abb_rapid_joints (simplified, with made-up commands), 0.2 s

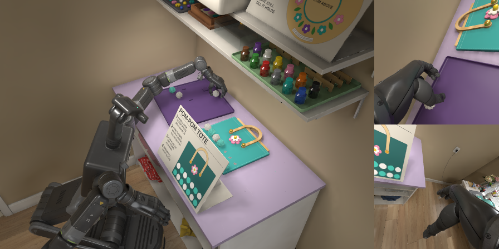R joints 57 111 17 123 118 -94 37, 320 -345 1044, 0 0 -100, 100 0 0, 96, tips 15 -12 123, 21 106 124, 4 106 125, -13 107 122, -28 104 102. L joints 105 76 -64 65 93 -77 -21, 567 585 872, 0 -1 -100, -99 17 0, 44, tips 15 -17 124, 23 -76 126, 6 -76 126, -10 -40 66, -21 -39 59. Torso joints 102. Base. Camera 514 -955 2060, -6 73 -68, 100 6 -3
T_ROB_R: MoveAbsJ [57.4,110.9,16.7,123.3,118.1,-93.9,36.9], v10, fine, tool0;
T_ROB_R: g_MoveTo 96.0;
T_ROB_R: Set_thumb [14.9,-12.0,123.1];
T_ROB_R: Set_index [21.1,105.6,124.2];
T_ROB_R: Set_middle [3.9,106.3,125.3];
T_ROB_R: Set_ring [-12.6,106.7,121.6];
T_ROB_R: Set_little [-28.2,104.3,102.2];
T_ROB_L: MoveAbsJ [105.3,75.7,-64.2,65.0,93.1,-76.8,-21.5], v10, fine, tool0;
T_ROB_L: g_MoveTo 44.4;
T_ROB_L: Set_thumb [14.8,-17.0,124.5];
T_ROB_L: Set_index [23.5,-76.5,125.6];
T_ROB_L: Set_middle [6.4,-76.3,125.8];
T_ROB_L: Set_ring [-9.7,-39.9,65.8];
T_ROB_L: Set_little [-21.5,-39.1,59.1];
Set_torso [102.1];
Set_base [0.0,0.0,0.0];

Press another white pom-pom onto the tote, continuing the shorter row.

T_ROB_R: MoveAbsJ [57.4,111.1,16.9,123.1,118.4,-94.0,36.7], v10, fine, tool0;
T_ROB_L: MoveAbsJ [111.1,71.3,-67.1,47.3,95.0,-80.0,-36.9], v400, fine, tool0;
T_ROB_L: g_MoveTo 44.3;
T_ROB_L: Set_thumb [14.8,-16.8,124.5];
T_ROB_L: Set_index [23.4,-76.6,125.6];
T_ROB_L: Set_middle [6.3,-76.4,125.8];
T_ROB_L: Set_ring [-9.8,-40.0,65.3];
T_ROB_L: Set_little [-21.3,-39.2,59.2];
Set_torso [101.0];
Set_base [0.1,-0.1,0.0];
